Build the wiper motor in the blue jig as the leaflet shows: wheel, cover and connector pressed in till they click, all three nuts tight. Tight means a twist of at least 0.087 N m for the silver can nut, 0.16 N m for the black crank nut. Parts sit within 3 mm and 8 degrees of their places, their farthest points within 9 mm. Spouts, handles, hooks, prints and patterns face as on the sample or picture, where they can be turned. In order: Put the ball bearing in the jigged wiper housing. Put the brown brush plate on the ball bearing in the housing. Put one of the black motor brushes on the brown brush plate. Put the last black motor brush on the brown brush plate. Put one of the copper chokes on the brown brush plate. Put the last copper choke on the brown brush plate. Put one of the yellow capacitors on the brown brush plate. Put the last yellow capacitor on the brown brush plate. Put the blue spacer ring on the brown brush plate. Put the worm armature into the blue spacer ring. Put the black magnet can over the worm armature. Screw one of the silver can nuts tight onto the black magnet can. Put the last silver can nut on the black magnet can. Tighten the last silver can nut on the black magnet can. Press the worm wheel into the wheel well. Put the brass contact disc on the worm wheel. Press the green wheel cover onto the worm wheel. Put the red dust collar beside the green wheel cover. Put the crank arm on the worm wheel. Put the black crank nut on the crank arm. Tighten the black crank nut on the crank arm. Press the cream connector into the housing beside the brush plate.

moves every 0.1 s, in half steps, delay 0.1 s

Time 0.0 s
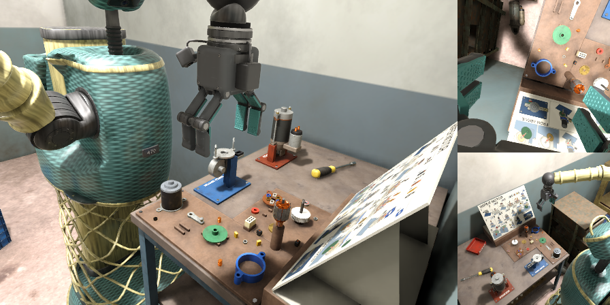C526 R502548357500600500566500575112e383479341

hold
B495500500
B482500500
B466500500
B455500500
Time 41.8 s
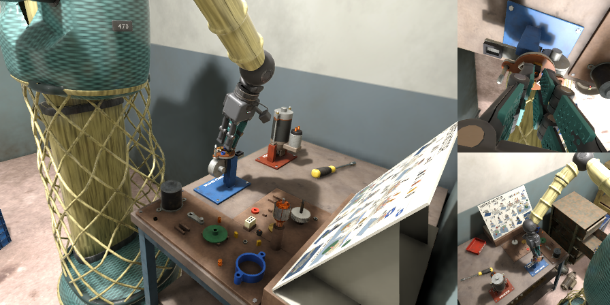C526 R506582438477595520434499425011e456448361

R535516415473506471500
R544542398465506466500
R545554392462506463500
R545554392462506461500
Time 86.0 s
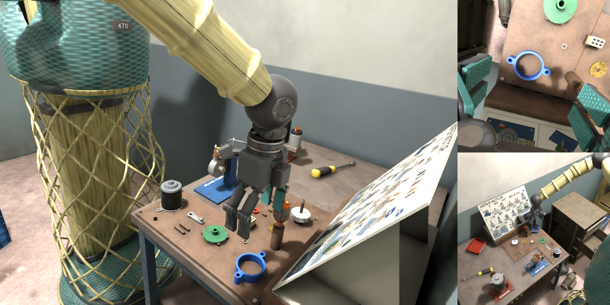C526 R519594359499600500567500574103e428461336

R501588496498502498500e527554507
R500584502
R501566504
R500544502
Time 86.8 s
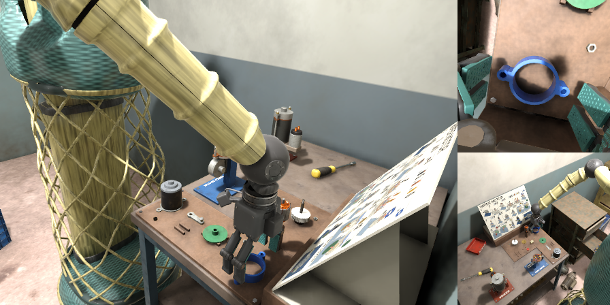C526 R519614359500600500568500573103e434474338

R500508502
R498516502500500502500
R498522502
R502522500
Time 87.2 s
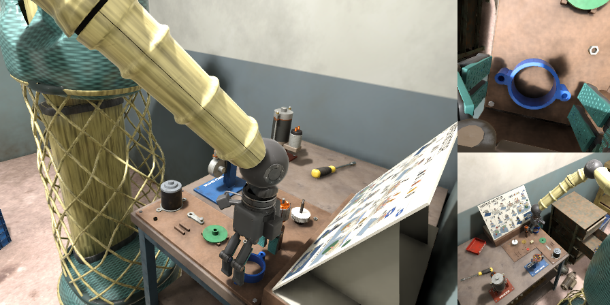C526 R519617359499600500568501573103e435476338

R502516500
R500508500
hold
hold
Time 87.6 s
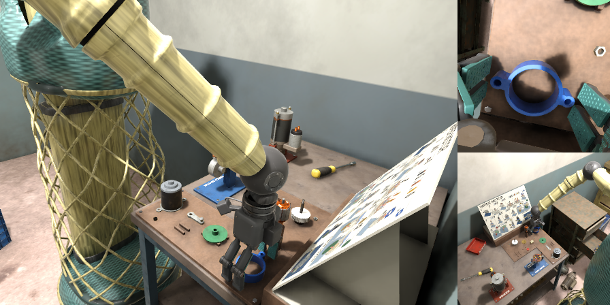C526 R519619359499600500568501573103e435478338

R500500500500500500460
R500500500500500500460
R500500502500500500460
R500500502500500500490
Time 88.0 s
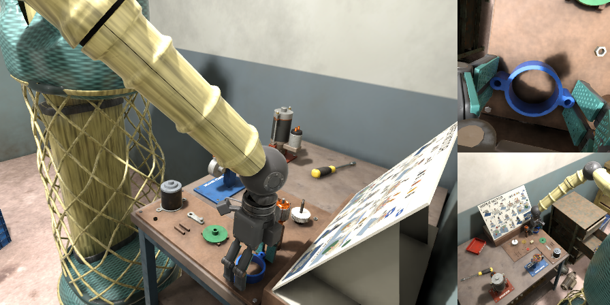C526 R519619359499600500568501573090e435478338

R500500502500500500490
R500500500500500500490
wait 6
R500484500
R500464500
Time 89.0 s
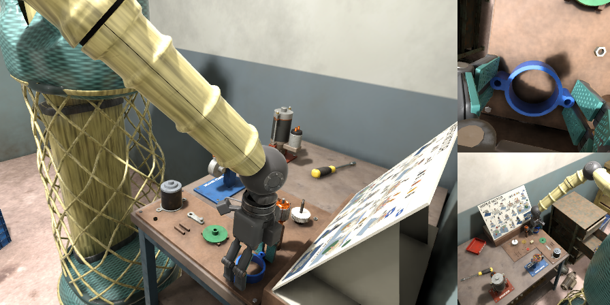C526 R519619359499600500568501573089e435477338

R500432500
R500408502
R500394502
R500392502e470428495
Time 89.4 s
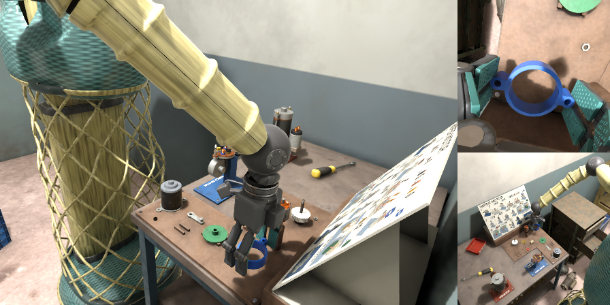C526 R519603359500600499568501573089e430466336

R500392512e474428499
R495396528e477430504
R490412559e488432512
R482434590
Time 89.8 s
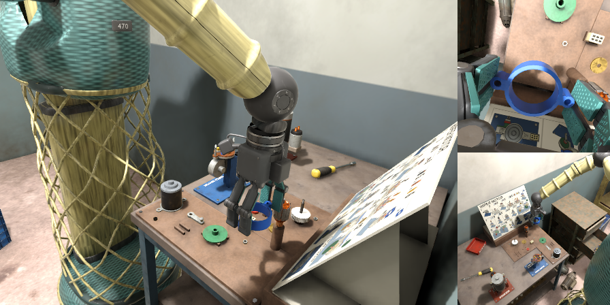C526 R518581363500600499568501573089e425450337

R478466616500498500500
R476488628
R473500631502498502500
R473500629502498502500
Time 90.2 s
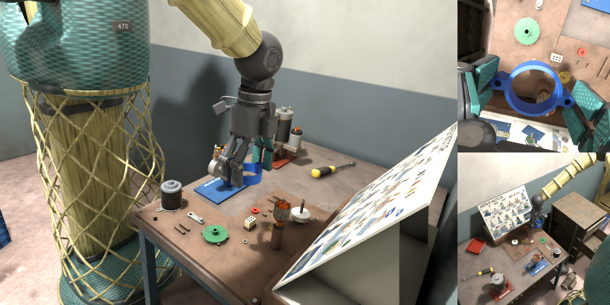C526 R514574388500600499567501574089e432442344

R473500631
R473500631502498500500
R473500631
R475500630500498500500e564482564
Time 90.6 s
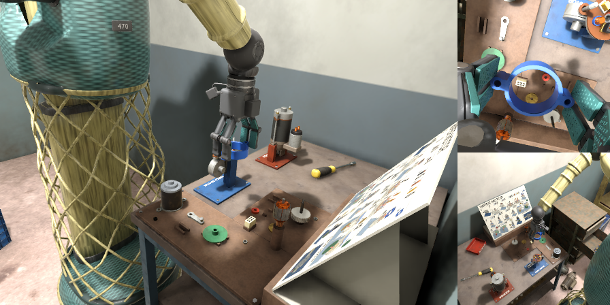C526 R508574416500600499566501575089e444438354

R477502622500498500500e564486566
R479504608e555494558
R484514570e540508539
R492524533e525516519
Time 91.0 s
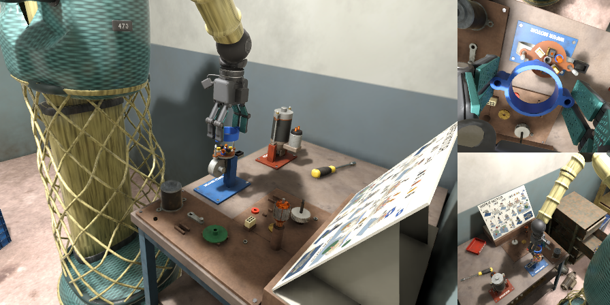C526 R503576441500600499566501575089e456437367

R496518510e511514504
Re502506500
hold
hold
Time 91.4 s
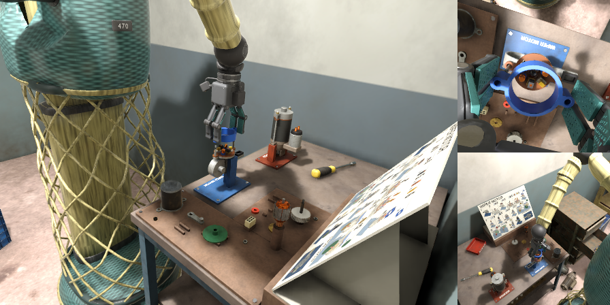C526 R503578442500600500566501575089e457438368

hold
hold
R500508500
R500514500
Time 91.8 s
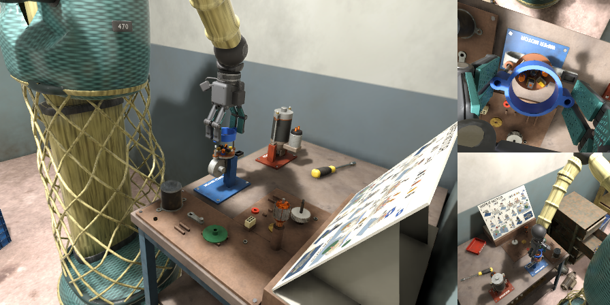C526 R503578442500600499566501575089e458439368

R500514500
R500508500
R500506500
R500506500
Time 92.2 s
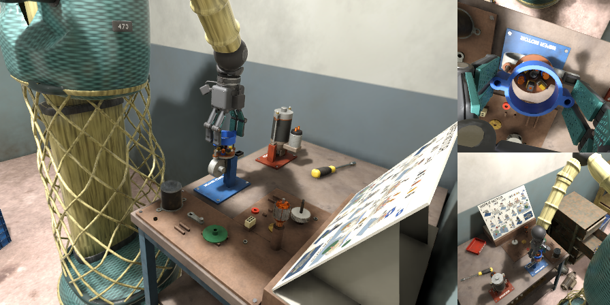C526 R503581442500600499566501575089e459440368

hold
hold
hold
R500510502
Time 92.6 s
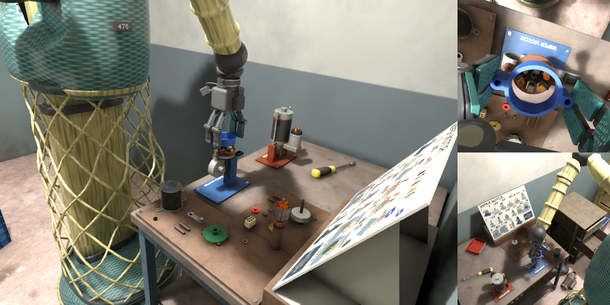C526 R503582442500600499566501575089e459441368

R500520500
R500530500
R502532500
R500526500
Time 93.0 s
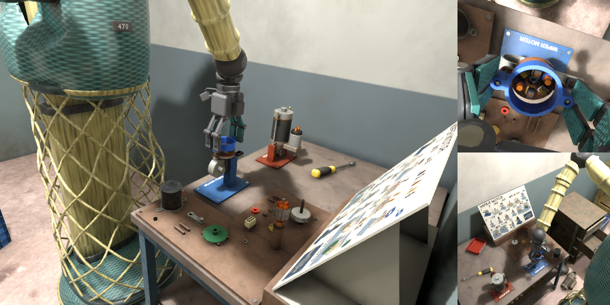C526 R503587442500600499566501575089e461445369

R498516502
R500506502
hold
hold
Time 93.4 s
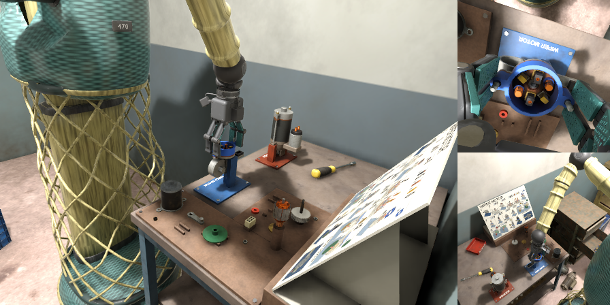C526 R503589442500600499566501575089e462446369

R500502500500500500510
R500502500500500500506
hold
hold
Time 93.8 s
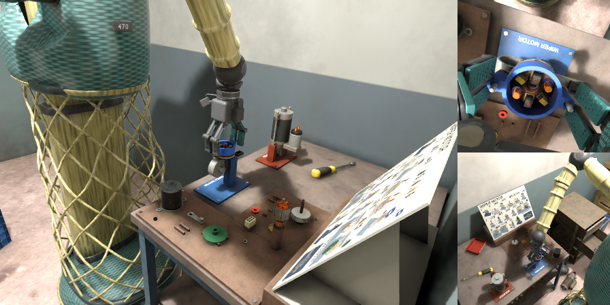C526 R503590442500600500566501575095e462446369

R500496500
R500482500
R500466498
R509442481
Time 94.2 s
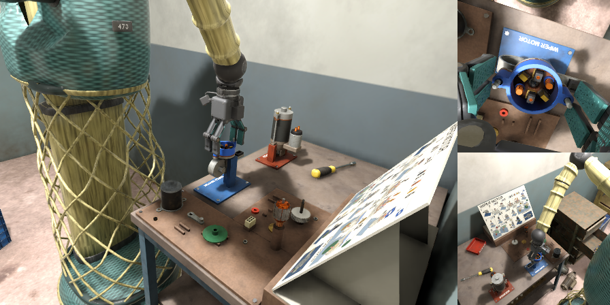C526 R503586442500600499566501575096e460444368

R522428457500500500460
R540444424500500500460
R552474397502500500460
R561494383502500502474
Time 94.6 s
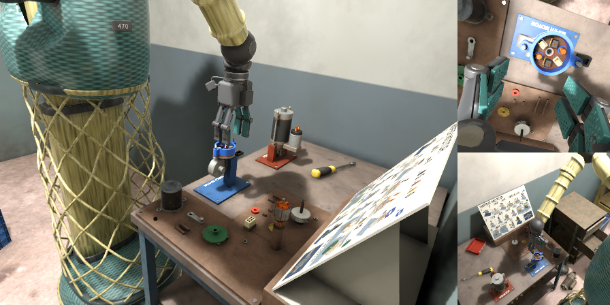C526 R512575424500600500566500575048e450439360

R562498379
R561498383e470524462
R561498385498500498500e475522469
R561498383e478526472
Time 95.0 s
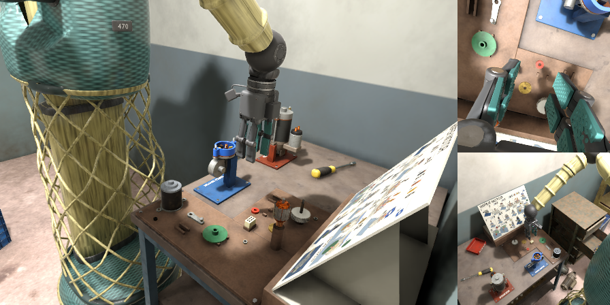C526 R524574402499600500566500575045e442445350

R559504384e484534475
R552522397e497542483
R542540420
R524546455
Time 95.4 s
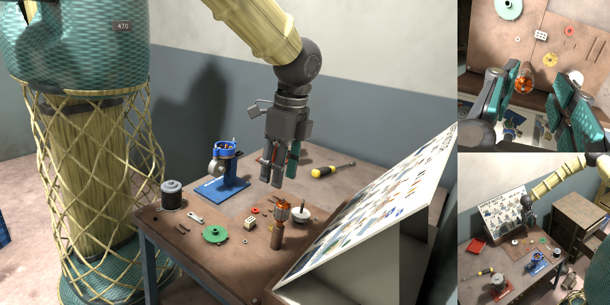C526 R534579380499600500566500575045e441454346

R511538486
R502522500
hold
hold
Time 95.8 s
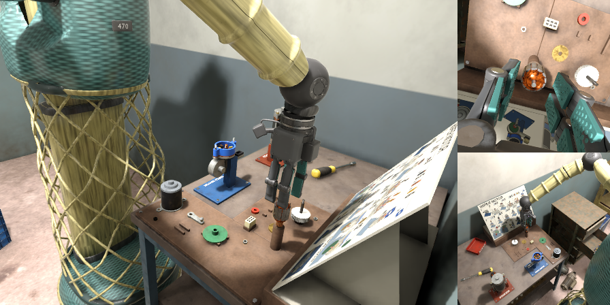C526 R535584378500600500566500575045e442458346

hold
hold
hold
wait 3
R502514500
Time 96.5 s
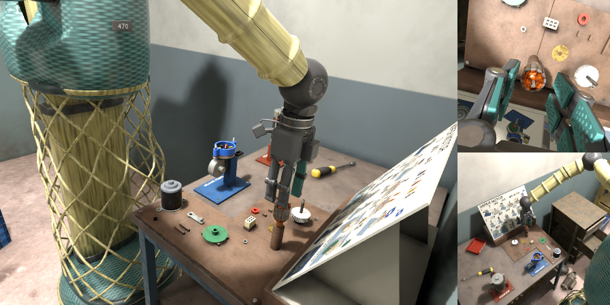C526 R536584378500600500566500575045e442458346

R502528500
R502542500
R502544500
R500536500
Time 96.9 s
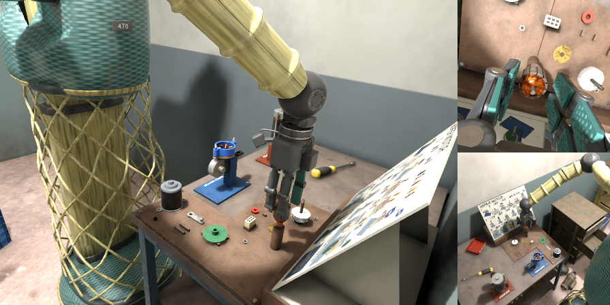C526 R536592378499600500566501575045e444463347

R500518500
R500506500
hold
hold
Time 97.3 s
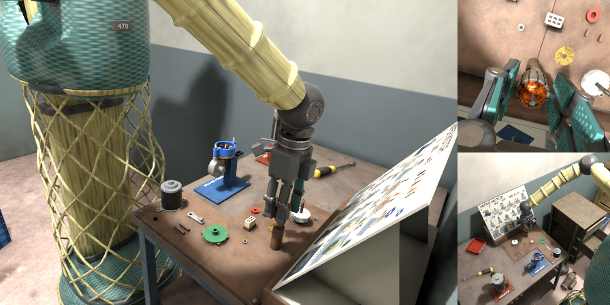C526 R536595377500600500566500575045e445465347

R500500502500498500460
R500500502500500500460
R500498500500500500461
hold
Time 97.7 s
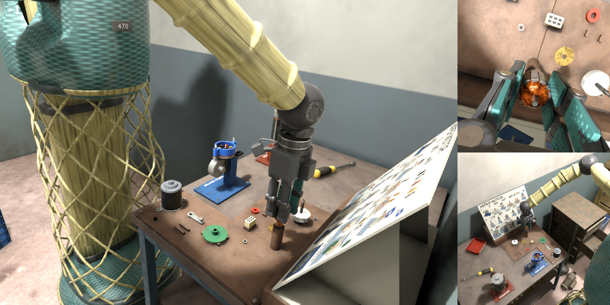C526 R536595378500600500565500576033e445465347

hold
hold
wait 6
R498480500
R498460500
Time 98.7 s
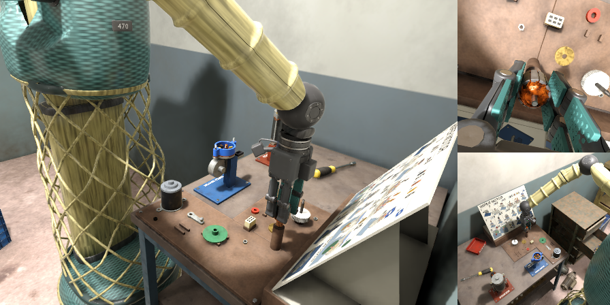C526 R536593377500600500565500576033e444464346

R500428500
R499402504e482438501
R491390519e475426502
R481394537e473428503
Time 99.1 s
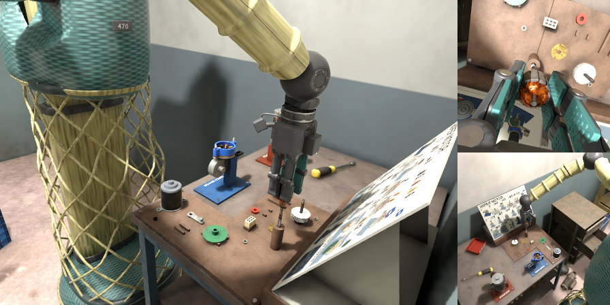C526 R535575379500600500565500576033e440452346

R464418569e482432511
R450442599e493438519
R443462616e502446525
R440470622e507452528
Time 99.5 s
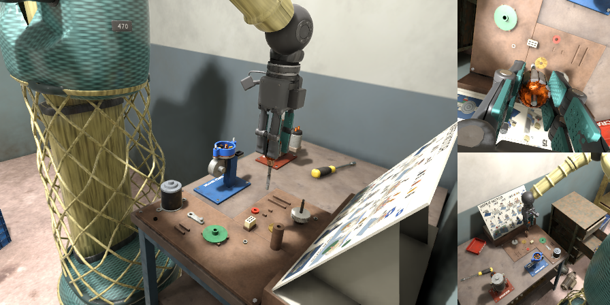C526 R526561397500600499565500576033e437438350

R436474623e513454533
R436474621e516454537
R438474621e521454544
R439478619e526460547
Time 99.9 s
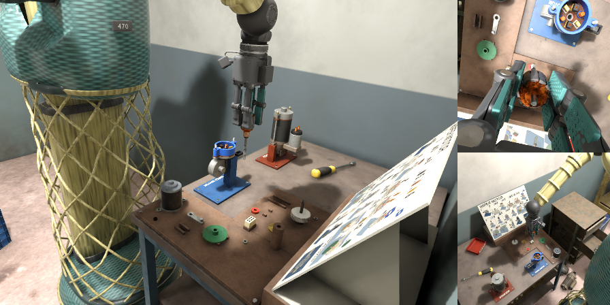C526 R513556423500600499565500576033e441428358

R444498610e535474547
R454520591e541492544
R472534556e535508530
R490536523e524518512
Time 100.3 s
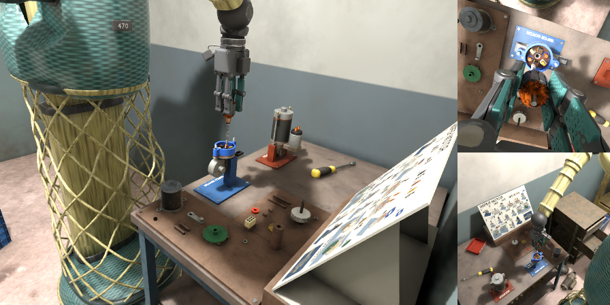C526 R503559442500600499565501576033e449424367

R497522504e512514502
Re502504498
hold
R500500502
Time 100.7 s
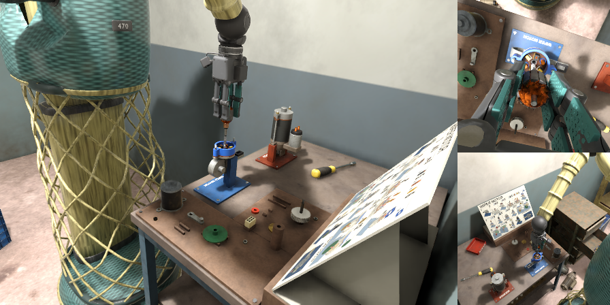C526 R503562442500600500565500576033e450426367

hold
hold
hold
R500500500
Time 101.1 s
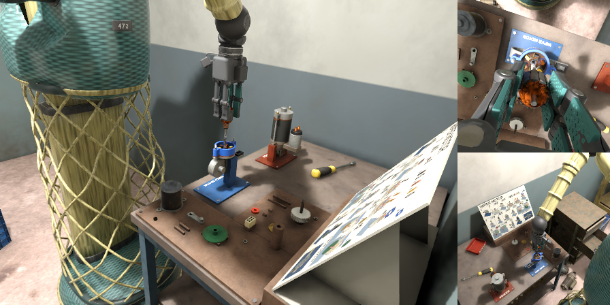C526 R503562442500600500565500576033e450427367

hold
hold
hold
R500508500
R498518502502500498500
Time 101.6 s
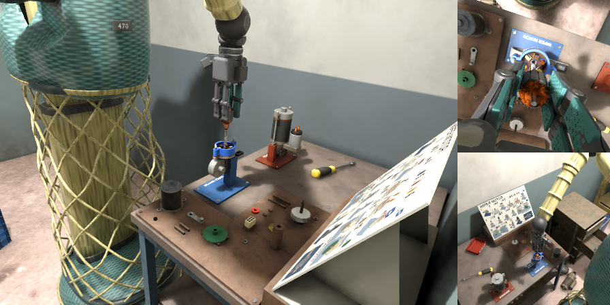C526 R503562442500600500565500576033e451427368

R500518502
R500514500
R500510500
R500508502
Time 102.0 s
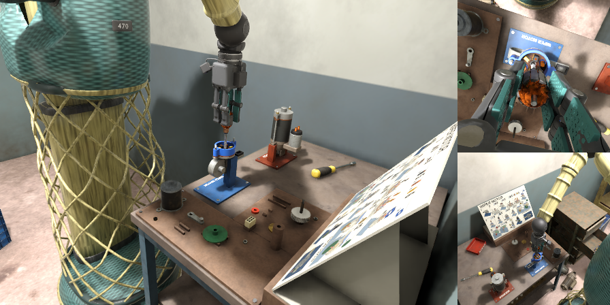C526 R503566442500600501565499576033e452429367

R500506502
hold
hold
R500518500
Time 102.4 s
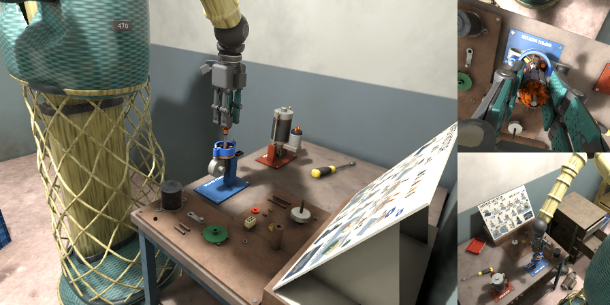C526 R503567442500600500565499576033e452430367

R500534500
R500550500
R500556500
R500554500
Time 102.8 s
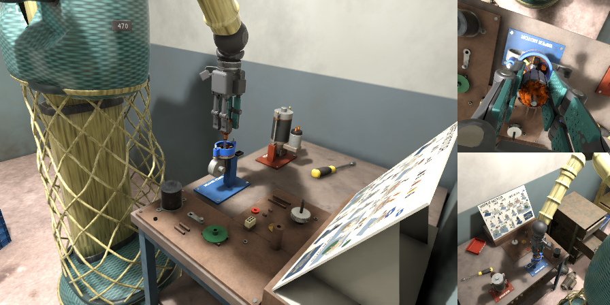C526 R503573442500600501565499576033e456435368

R500544500
R500534502
R500524502e512510510
R500514500e507504507
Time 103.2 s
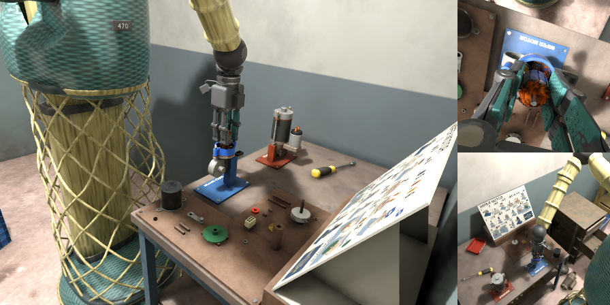C526 R503581442500600501565499576033e459439369

hold
R500510500
hold
R500508500
R500504500
R500502500500500500510
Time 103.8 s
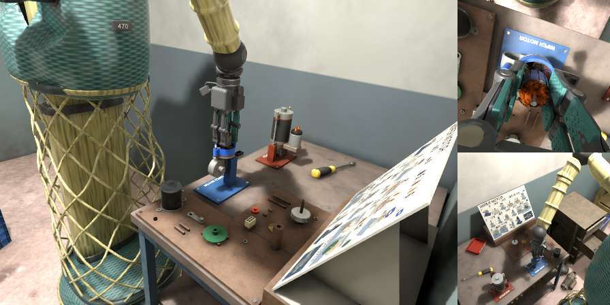C526 R503581442500600501565499576033e459438369

R500500500500500500505
hold
hold
R500498500
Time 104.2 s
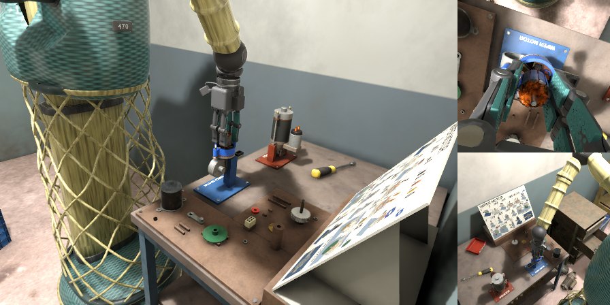C526 R503581442500600501565499576038e459438369

R500484500
R500464500
R493438495500492500500
R486424489500484500529
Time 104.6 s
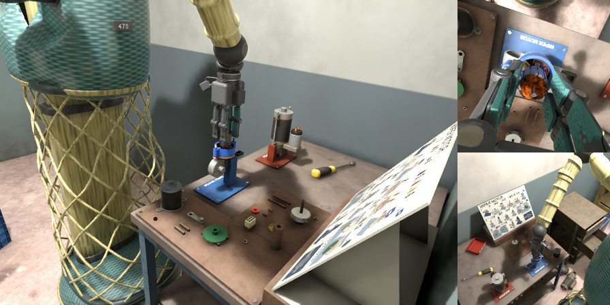C526 R503574442500600501564499577038e455434368

R477438482500474500500
R470464474500466500500
R468486472500462502500
R468498472500460502500
